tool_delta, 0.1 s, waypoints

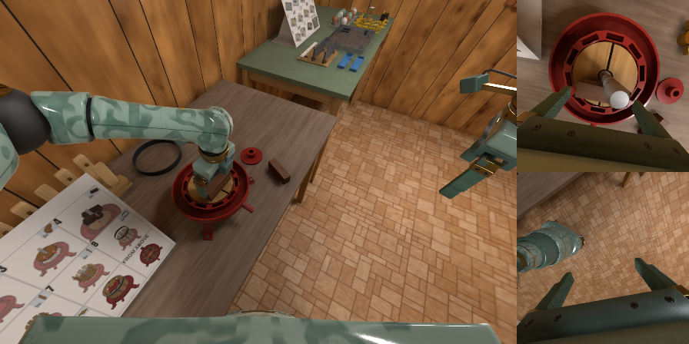R 376 307 234, -1 100 1, 72 0 69, 110. L -121 491 349, -12 99 8, 52 -1 86, 110. Base. Camera 630, 0 80 60, 100 0 0

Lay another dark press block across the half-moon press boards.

R499500500500500500500 L474513473501493487500 B500500499
